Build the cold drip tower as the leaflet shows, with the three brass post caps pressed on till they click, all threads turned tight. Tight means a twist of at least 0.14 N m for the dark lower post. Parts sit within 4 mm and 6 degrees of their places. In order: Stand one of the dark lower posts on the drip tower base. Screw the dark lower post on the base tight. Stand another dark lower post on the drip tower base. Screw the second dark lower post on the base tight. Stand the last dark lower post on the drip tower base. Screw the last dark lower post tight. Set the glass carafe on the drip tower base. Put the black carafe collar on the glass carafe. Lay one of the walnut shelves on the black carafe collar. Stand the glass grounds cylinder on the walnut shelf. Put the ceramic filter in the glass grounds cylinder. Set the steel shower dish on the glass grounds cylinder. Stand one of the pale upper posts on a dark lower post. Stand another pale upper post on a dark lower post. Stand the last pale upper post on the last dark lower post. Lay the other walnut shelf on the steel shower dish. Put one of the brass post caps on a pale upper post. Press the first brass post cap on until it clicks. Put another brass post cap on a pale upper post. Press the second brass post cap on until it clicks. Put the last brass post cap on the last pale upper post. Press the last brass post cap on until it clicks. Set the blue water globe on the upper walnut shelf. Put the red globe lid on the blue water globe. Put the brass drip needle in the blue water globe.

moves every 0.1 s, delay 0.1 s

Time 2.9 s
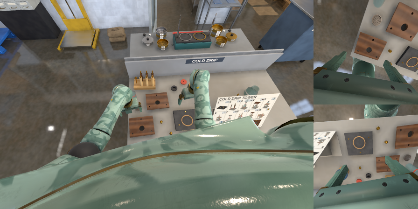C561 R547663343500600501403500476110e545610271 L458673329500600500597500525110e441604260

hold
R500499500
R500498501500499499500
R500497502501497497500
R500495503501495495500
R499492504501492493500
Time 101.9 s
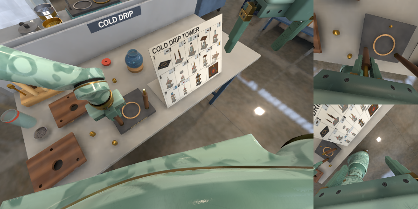C561 R556551318499600500600501508110e620521295 L457615299500600501589499546021e399518286

L499499501501528500500
L499499501501528500500
L499499501500528500500
L500499500500528500500
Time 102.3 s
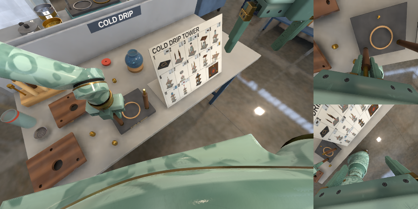C561 R556551318499600500600501508110e620521295 L457615299501600501600499507021e401516286

L499499500501528500500
L499499499500529500500
L499499499500527500500
L499499499500520500500
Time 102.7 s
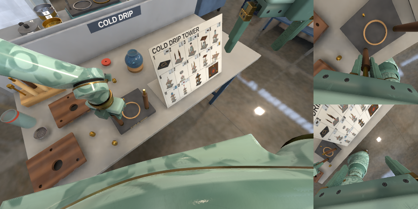C561 R556551318499600500600501508110e620521295 L457615300501600501594500467021e403513286

L499500499500513500500
hold
hold
L500500500500500500500
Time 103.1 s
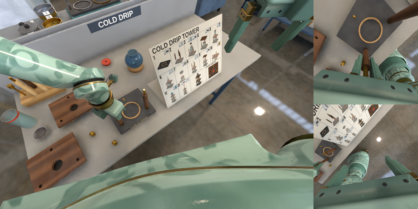C561 R556551318499600500600501508110e620521295 L457615300501600501588500453021e404513286

hold
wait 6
L500500500500500500513
hold
hold
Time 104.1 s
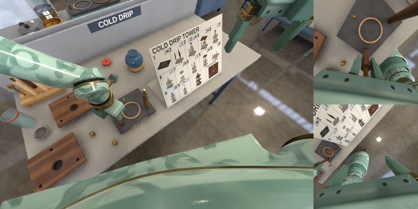C561 R556551318499600500600501508110e620521295 L457616300501600501588500453034e404513286

hold
L500499499
L500493499500501500500
L499485499
L499473499
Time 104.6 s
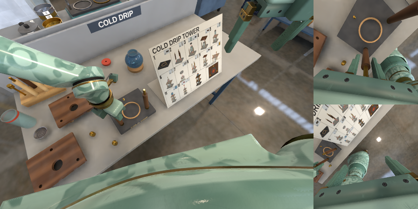C561 R556551318499600500600501508110e620521295 L457612299501600501588500452034e403510285

L499462500
L500453500
L500448499
L501451498
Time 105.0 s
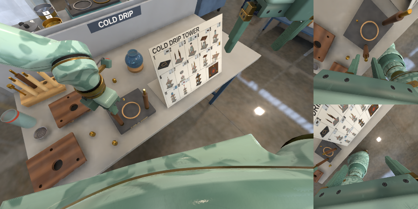C561 R556551318499600500600501508110e620521295 L457593300501600501588500452034e400499277

L501457498499500501500
L501470499
L500485500
L500495500499500500500
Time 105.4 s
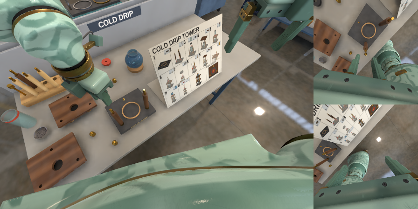C561 R556551318499600500600501508110e620521295 L457580299500600501588500452034e399492272

hold
hold
hold
B502501500
B506502500
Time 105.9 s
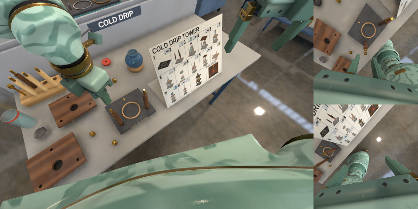C561 R556551318499600500600501508110e620521295 L457580299500600500588500452034e399492272

B511504500
B516506500
B520507500
B522508500
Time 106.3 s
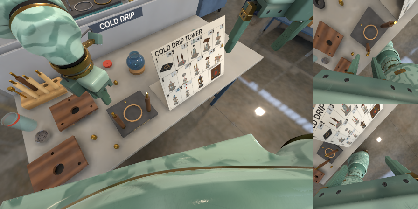C561 R556551318499600500600501508110e620521295 L457580299500600500588500452034e399492272

B524509500
B524509499
B522508499
B518506500
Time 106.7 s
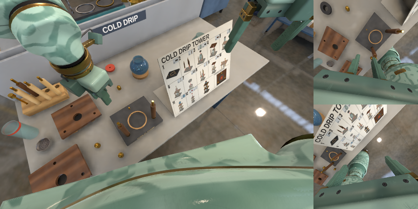C561 R556551318500600500600500508110e620521294 L457580299500600500588500452034e399492272

B514505500
B509503500
hold
hold
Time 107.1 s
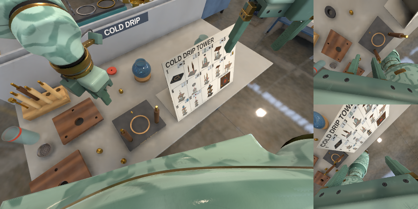C561 R556551318500600500600500508110e621521294 L457580299500600500588500452034e399492272

hold
hold
hold
L490501496500495500506
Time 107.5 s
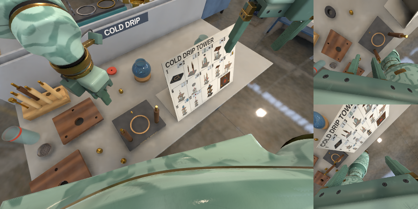C561 R556551318499600500600501508110e620521294 L457580299500600500588500452034e399492272

L477501491500490500500
L461501488500483500500
L448501488500477500500e458511462
L440501490500474500500e450526455
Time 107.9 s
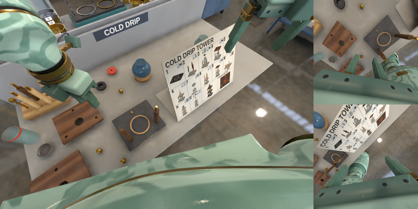C561 R556551318499600500600501508110e620521295 L442581295501600500597499474040e386494261

L437501493500473500500e451539452
L436501497500472501500e459540452
L436500501499472501500e470537456
L436500506499472501500e481528464
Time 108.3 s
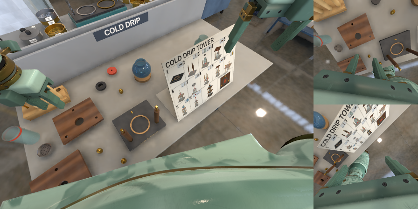C561 R556551318499600500600501508110e620521295 L415581294502600501599498514040e368511240

L436500511500472501500e488523473
L437501516500472502500e492519483
L439502519499472501500
L440503524499472501500
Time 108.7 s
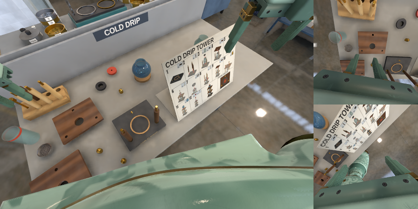C561 R556551318499600500600501508110e620521295 L388582300501600500585499553040e364519232

L442505528500472501500
L444507532501472502500
L447510535501472502500
L451513539500472501500
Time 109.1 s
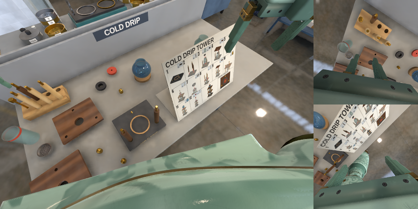C561 R556551318499600500600501508110e620521295 L364585313501600500556499583040e366520241

L455518540500473501500
L464521537501479501500
L473523531501485501500
L484521521
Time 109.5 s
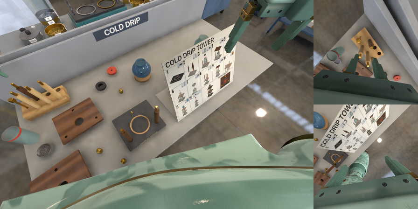C561 R556551318500600500600500508110e620520294 L348593328501600500527500596040e374527262

L493517511501498502500
L497509505
hold
L500500500
